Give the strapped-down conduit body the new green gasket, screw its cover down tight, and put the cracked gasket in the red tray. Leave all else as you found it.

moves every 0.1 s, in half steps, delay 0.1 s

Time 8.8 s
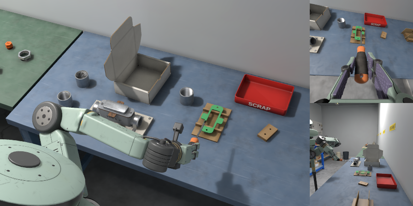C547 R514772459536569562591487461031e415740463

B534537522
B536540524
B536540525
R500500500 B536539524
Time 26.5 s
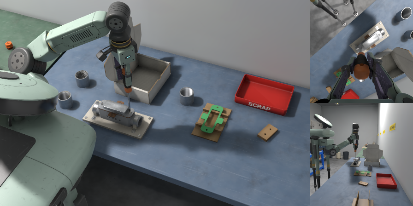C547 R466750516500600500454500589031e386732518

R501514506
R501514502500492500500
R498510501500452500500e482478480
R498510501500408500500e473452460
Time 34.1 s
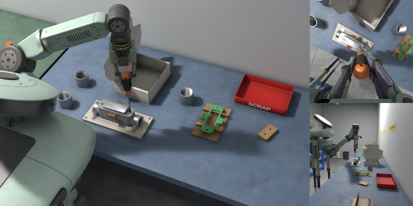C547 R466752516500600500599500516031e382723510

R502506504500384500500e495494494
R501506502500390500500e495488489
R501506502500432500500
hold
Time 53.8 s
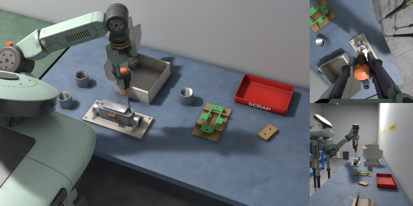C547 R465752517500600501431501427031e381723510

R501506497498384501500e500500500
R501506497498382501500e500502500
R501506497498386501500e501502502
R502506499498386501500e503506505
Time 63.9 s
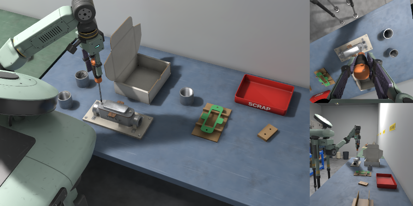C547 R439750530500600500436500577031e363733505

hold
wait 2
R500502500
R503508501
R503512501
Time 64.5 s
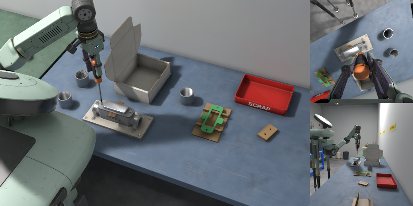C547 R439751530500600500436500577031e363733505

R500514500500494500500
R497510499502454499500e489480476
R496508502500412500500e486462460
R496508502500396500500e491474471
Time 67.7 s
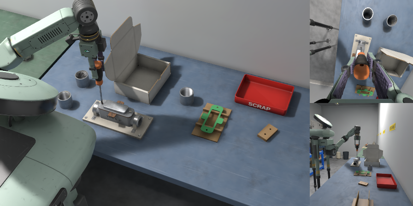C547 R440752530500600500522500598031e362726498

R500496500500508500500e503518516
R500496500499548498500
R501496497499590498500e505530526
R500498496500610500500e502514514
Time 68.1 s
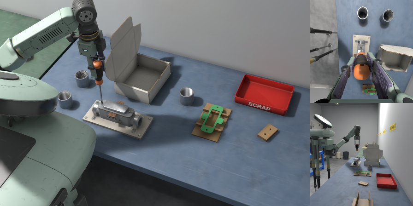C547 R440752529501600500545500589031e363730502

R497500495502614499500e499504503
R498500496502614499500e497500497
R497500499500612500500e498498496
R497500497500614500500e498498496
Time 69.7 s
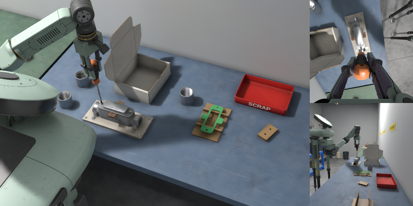C547 R438752530500600500429500430031e361732502

R503500503500612500500e505508511
R503500503500612500500e508514516
R503500503500606500500e505510511
R502504499500566500500e502506504
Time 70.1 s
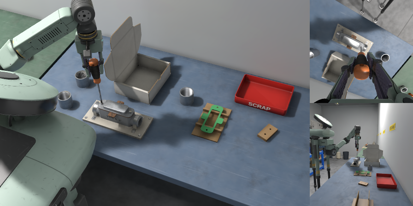C547 R438752531500600500401500516031e363734505

R499510498500516500500
R497508499500456500500
R497506499499408503500
R497506499499388503500e491470471
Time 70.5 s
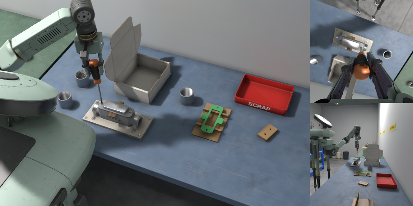C547 R438752530501600500400501503031e362732503

R497506497499384503500e495492489
R497506497498386501500e497502499
R498506496499384503500e498504501
R500506496499384503500e499502503
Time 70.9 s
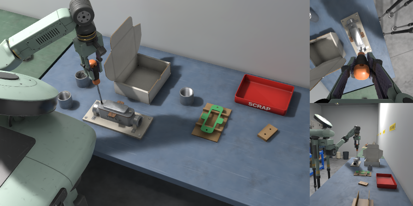C547 R438752529500600501442501419031e361729499

R500506496498384501500e498502501
R501506497498382501500e500500500
R501506497498382501500e502498499
R503506497498384501500e502498499
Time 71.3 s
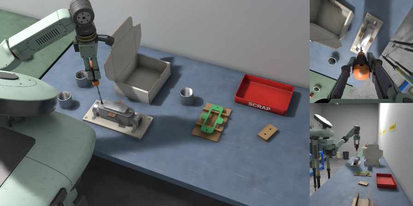C547 R438752529500600501513501401031e360728499

R503506497498384501500e502498499
R504506498498384501500e502496499
R504506500498384501500e503498501
R504506500498384501500e503498501
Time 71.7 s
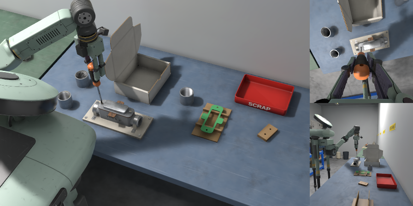C547 R439752528500600501589500455031e361727498

R504506500498384501500e503498501
R503506503498382501500e503504505
R503506503498382501500e501506506
R502506504500386500500e501502502
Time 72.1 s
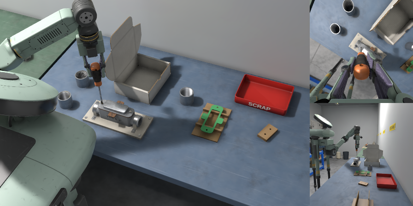C547 R439752529500600500592500539031e362727499

R502506504500384500500e499504503
R500506504500382500500e500500500
R500506504500390500500e498496496
R500506504500430500500
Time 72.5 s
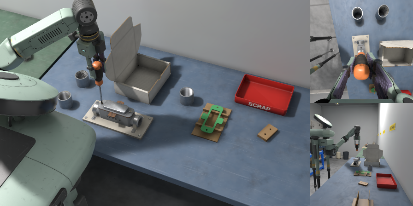C547 R440752529500600500540500591031e362727499

R501506502500476500500
R501506502500494500500
hold
R500504500
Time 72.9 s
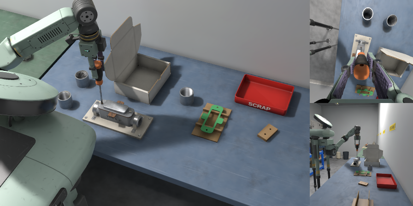C547 R439752530500600500522500598031e362726498

R500500500e501512511
R500496500500506500500e505520520
R500496500500546500500e507530530
R501496497500590500500e505528526
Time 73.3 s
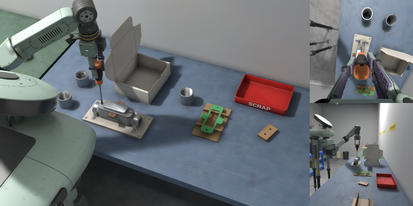C547 R439752530500600500536500593031e363730502

R500500496500610500500e504516514
R498500496500614500500e499506503
R498498496500614500500e497500499
R498500496500612500500e496498495
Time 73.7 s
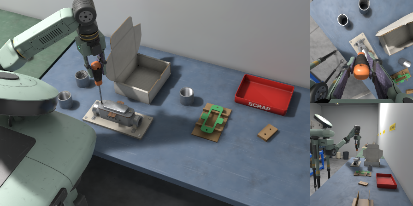C547 R439751529500600500590500545031e363732504

R497500497500614500500e495498494
R497500499499614498500e496500495
R496500500499616498500e494494492
R496500500500614500500e494494492
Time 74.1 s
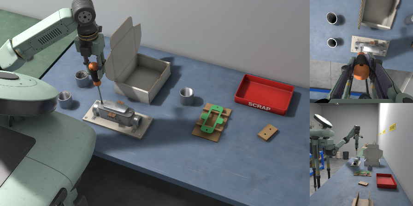C547 R439752528500600500592500460031e362732503

R496500500500612500500e498498496
R496500502500612500500e498504501
R497498503500616500500e499506503
R497498503500612500500e501502502
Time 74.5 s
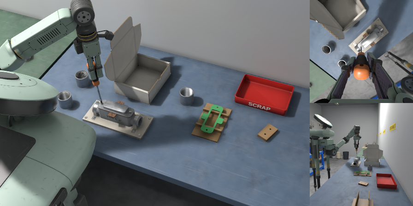C547 R438751529500600500518500402031e362732502

R499500503500612500500e500500500
R499500503500612500500e499498498
R500500504500614500500e500500500
R500500504500616500500e500500500
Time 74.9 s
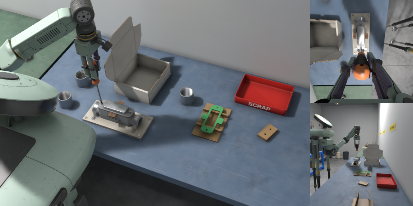C547 R437751529500600500446500416031e362732502

R502500504500614500500e501500502
R503500503500612500500e504508509
R503500503500614500500e507514515
R503500503500606500500e504508509
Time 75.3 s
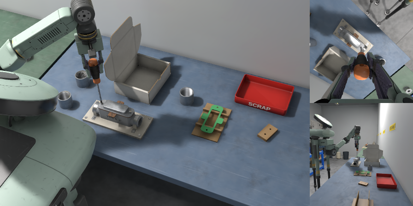C547 R438752530500600500400500498031e363733504

R503504501500564500500e499504503
R500510500500514500500
R497508499500456500500
R497506497500408500500
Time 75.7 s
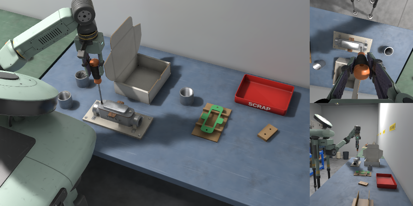C547 R438752530500600500402500519031e363734504

R497506497499390503500e491470471
R497506499499386503500e498492490
R499506498498384501500e499500498
R498506496498382501500e498504501
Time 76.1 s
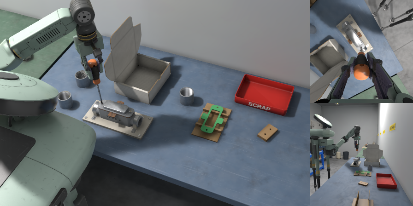C547 R438752530500600500419501442031e361728499

R500506496498384501500e499504503
R500506496498382501500e499504503
R500506496498386501500e500500500
R503506497498386501500e499500498
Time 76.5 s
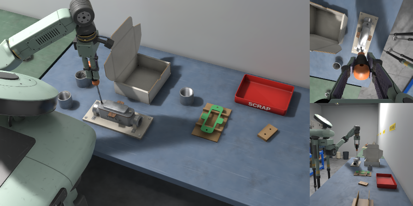C547 R438752529500600501492501400031e361728499

R503506497498384501500e502498499
R504506498498382501500e500498500
R504506498498384501500e500498500
R504506500498382501500e502498499
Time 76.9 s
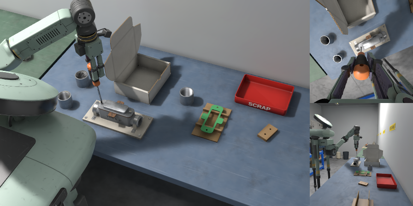C547 R438752528500600500570500429031e361728498

R504506500498384501500e503498501
R504506500498384501500e503504505
R505506502500384500500e503504505
R503506503500382500500e501506506
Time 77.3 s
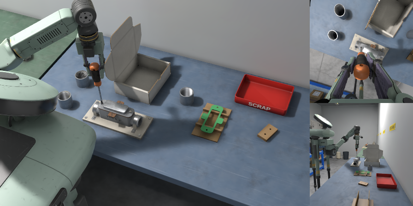C547 R439752528500600500600500508031e361727499

R502506504500386500500e501500502
R502506504500384500500e500502500
R500506504500382500500e499500498
R500506504500394500500e498496496
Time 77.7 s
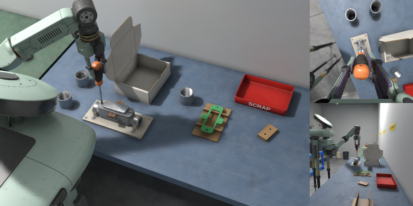C547 R440752529500600500558500582031e362727499

R500506504500434500500
R501506502500474500500
hold
hold
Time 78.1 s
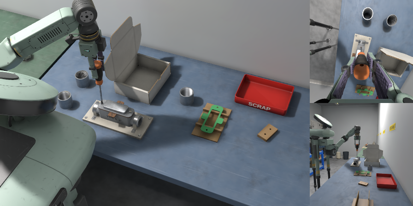C547 R440752530500600500522500598031e362725498

R501500502e502512510
R500496500500506500500e505520520
R500494500500546500500e506530528
R498496496500590500500e505528526
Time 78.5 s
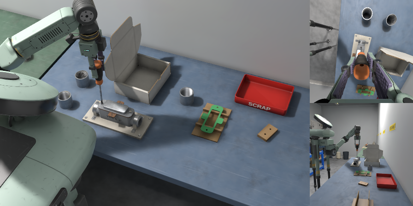C547 R440751530500600500536500593031e363730502

R500500496500610500500e502516514
R500500496500614500500e499504503
R498500496500614500500e497500499
R497500497500614500500e496498495
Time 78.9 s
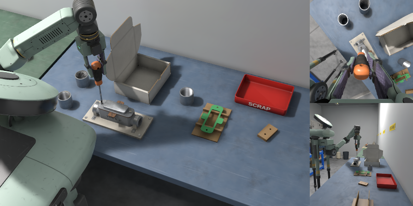C547 R439751529500600500590500545031e363732504

R497500497500614500500e496498495
R497500499499614498500e497502497
R496500500499614498500e496494491
R496500500500612500500e496494491
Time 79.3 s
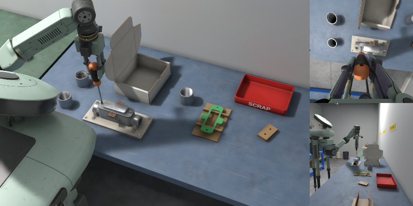C547 R439751528500600500587500450031e362731502

R496498500500612500500e497500497
R496498502500614500500e498504501
R497500503500614500500e499504503
R497500503500612500500e499504503
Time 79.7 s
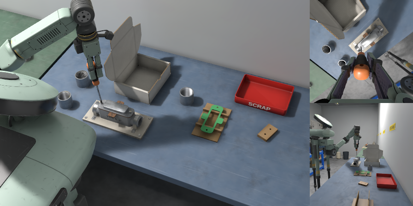C547 R438751529500600500529500404031e362731502

R499500503500612500500e498502501
R500500504500614500500e499498498
R500500504500614500500e503508507
R500500504500612500500e503514512
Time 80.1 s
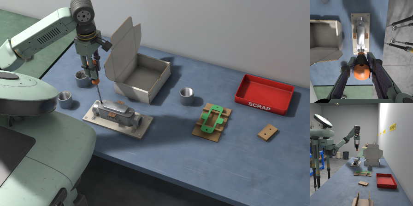C547 R437751529500600500446500416031e362732502

R502500504500614500500e503506507
R503500503500614500500e503500503
R503500503500614500500e503500503
R503500503500606500500e503498501
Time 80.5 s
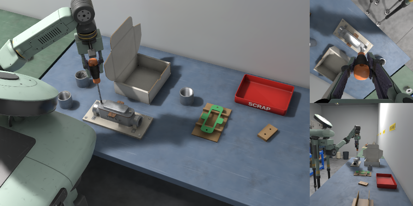C547 R438751530500600500401500487031e362733504

R503504501500566500500e497494495
R500508500500514500500e493486485
R497508499500456500500e488468468
R497506497501408502500e490470469
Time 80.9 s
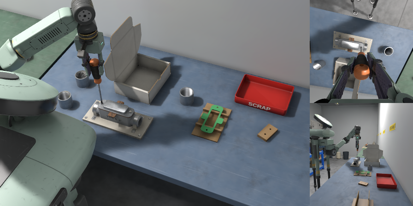C547 R438752530501600500401501512031e361730501

R497506497499388503500e495486485
R497506497498384501500e497498495
R497506497498384501500e499500498
R498506496498382501500e500502500
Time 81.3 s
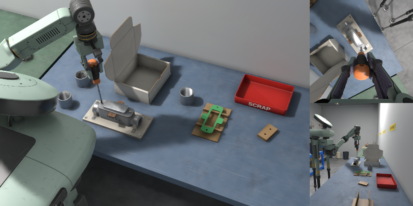C547 R438752530501600501418501442031e361728499

R500506496498382501500e500502500
R500506496498384501500e500500500
R501506497498384501500e500500500
R503506497498384501500e501500502
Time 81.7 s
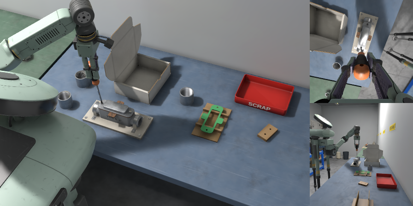C547 R438752529500600501492501400031e360727498

R503506497498386501500e501506506
R504506498498386501500e502508508
R504506498498382501500e503506505
R504506500498382501500e502502504
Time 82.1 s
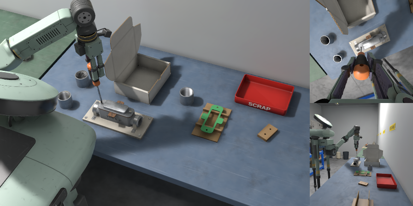C547 R438752528500600500570500429031e361728499

R504506500500384500500e501500502
R504506500500384500500e501500502
R503506503500384500500e502502504
R503506503498384501500e502502504
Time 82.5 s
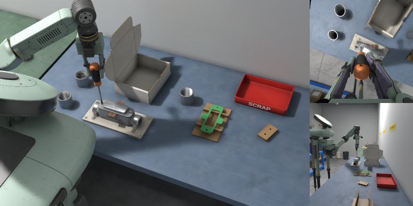C547 R439752528500600501600500508031e361727499

R502506504500382500500e501502502
R502506504500386500500e501502502
R501506506500384500500e501502502
R500506504500390500500e500506504
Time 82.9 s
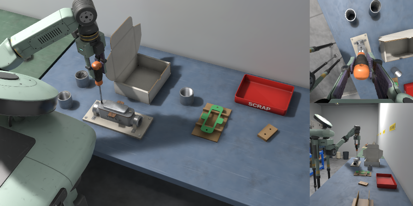C547 R440752529500600500559500581031e362727499

R499506503500432500500
R501506502500474500500
hold
hold
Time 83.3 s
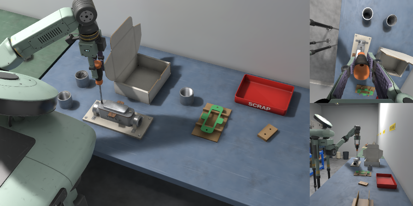C547 R440752529500600500522500598031e362727499

R498500501
R498496501500506500500e502510508
R500496500500546500500
R501498497500590500500e506524523
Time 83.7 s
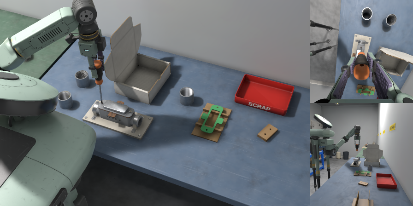C547 R439751530500600500529500596031e362728500

R500500496500608500500e502508508
R499498494500612500500e498500501
R498498496500612500500e497500499
R497500499500614500500e497504499
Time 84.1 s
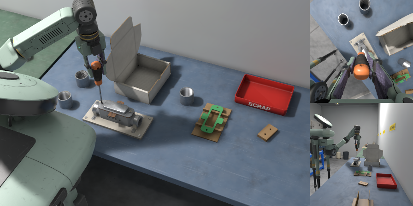C547 R439751529500600500594500535031e363731503

R497500497499614498500e497504499
R497500497499614498500e496506502
R496500500500616500500e500512509
R496500502500614500500e501510506
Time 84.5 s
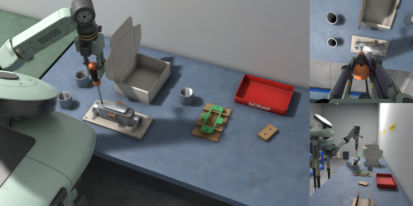C547 R439751528500600500592500461031e362732503

R496500502500614500500e498504501
R496498502500614500500e497500497
R496500502500614500500e497500497
R497500503500614500500e497500499
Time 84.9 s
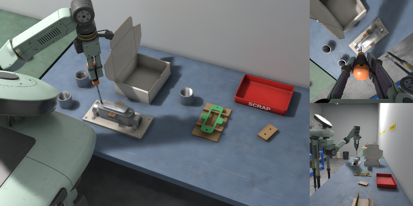C547 R438751529500600500519500402031e362733504

R497500503500614500500e499498498
R500500504500612500500e499498498
R500500504500616500500e500500500
R502500504500614500500e503500501
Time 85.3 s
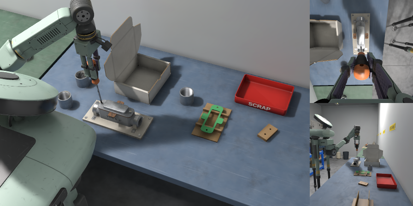C547 R437751530500600500437500422031e362733504

R503500503500612500500e503500501
R503500503500614500500e503500503
R503500503500612500500e502500504
R503500501500606500500e501498502
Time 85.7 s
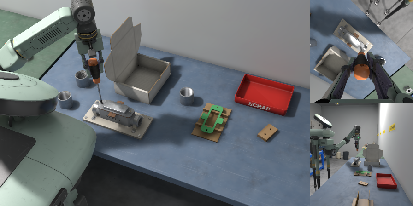C547 R438751530500600500400500496031e363733504

R502504499500568500500e497494495
R500508500500514500500e492488484
R497506499500454500500e489468467
R497506499498408501500e490468469
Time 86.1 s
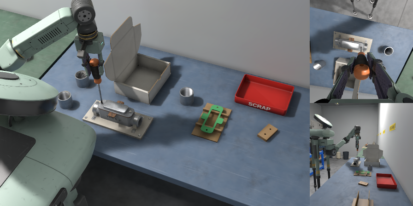C547 R438752530500600500402500520031e362732503

R497506497499388503500e494486483
R497506497499386503500e497500495
R497506497498382501500e497502499
R498506496498384501500e497500499
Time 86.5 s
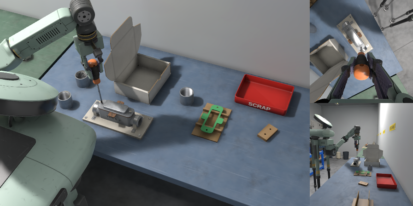C547 R438752530500600501418501442031e361728498

R500506496498382501500e500500500
R500506496498384501500e500502500
R501506497498384501500e500500500
R501506497498384501500e501506506
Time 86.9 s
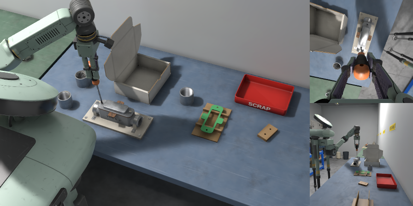C547 R438752529500600501492501400031e360727498

R503506497498384501500e502508508
R504506498498384501500e503504505
R504506498498384501500e502502504
R504506500498386501500e501502502
